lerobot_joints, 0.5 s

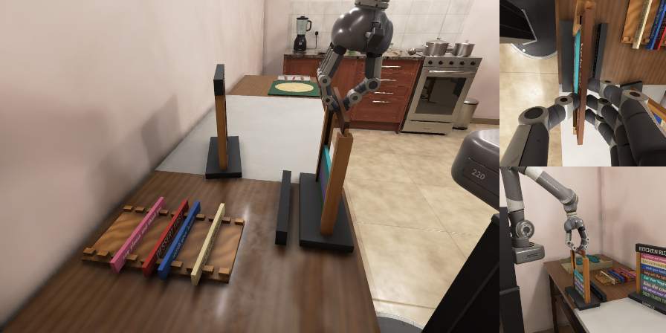R joints -1 -11 -57 136 -24 50 -44, 252 -309 304, 10 -9 -99, 95 -30 13, 5, tips 0 -16 176, 30 13 178, 0 13 177, -30 12 178. Torso joints 847. Base. Camera 538 225 463, -13 -85 -51, -99 15 0
{"j1.pos": -1.2, "j2.pos": -10.8, "j3.pos": -56.9, "j4.pos": 135.8, "j5.pos": -23.7, "j6.pos": 49.8, "j7.pos": -43.8, "grip.pos": 3, "thumb_x.pos": 0.0, "thumb_y.pos": -15.7, "thumb_z.pos": 175.9, "index_x.pos": 30.3, "index_y.pos": 12.9, "index_z.pos": 177.8, "middle_x.pos": 0.0, "middle_y.pos": 12.8, "middle_z.pos": 177.4, "ring_x.pos": -30.3, "ring_y.pos": 12.3, "ring_z.pos": 177.9, "t1.pos": 847.4, "forward.pos": 0.0, "left.pos": 0.0, "turn_left.pos": 0.0}

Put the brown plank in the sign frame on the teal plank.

{"j1.pos": -5.9, "j2.pos": -3.7, "j3.pos": -66.3, "j4.pos": 135.0, "j5.pos": -10.4, "j6.pos": 48.4, "j7.pos": -56.8, "grip.pos": 0, "thumb_x.pos": 0.0, "thumb_y.pos": -1.0, "thumb_z.pos": 169.6, "index_x.pos": 30.3, "index_y.pos": 6.4, "index_z.pos": 175.5, "middle_x.pos": 0.0, "middle_y.pos": 6.5, "middle_z.pos": 175.2, "ring_x.pos": -30.3, "ring_y.pos": 4.9, "ring_z.pos": 174.9, "t1.pos": 847.3, "forward.pos": -0.1, "left.pos": 0.0, "turn_left.pos": 0.0}
